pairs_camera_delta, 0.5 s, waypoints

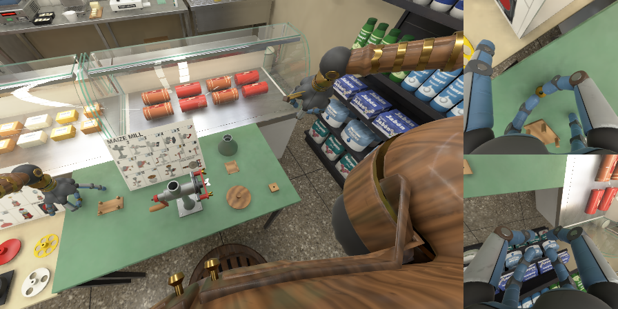R 309 -203 766, 7 17 98, 48 -87 12, 40, tips 0 -30 179, 30 0 179, 0 29 179, -29 0 178. L -787 237 911, 0 56 83, -56 -69 47, 16, tips 0 18 162, 121 0 175, 0 -17 161, -117 0 176. Base. Camera 900, 0 -56 -83

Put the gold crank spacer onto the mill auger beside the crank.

R: position x=+0 y=+0 z=+0 thumb thumb_x=+0 thumb_y=+0 thumb_z=+0 index index_x=-1 index_y=+0 index_z=+0 middle middle_x=+0 middle_y=+0 middle_z=+0 ring ring_x=+0 ring_y=+1 ring_z=+0 | L: position x=+6 y=-10 z=-15 rotation rx=+1.5 ry=+0.8 rz=+1.9 grip=-15 thumb thumb_x=+0 thumb_y=-2 thumb_z=-2 index index_x=+0 index_y=+0 index_z=+0 middle middle_x=+0 middle_y=+4 middle_z=-3 ring ring_x=+1 ring_y=+0 ring_z=+0 | base forward=+0 left=+0 turn_left=+0.0
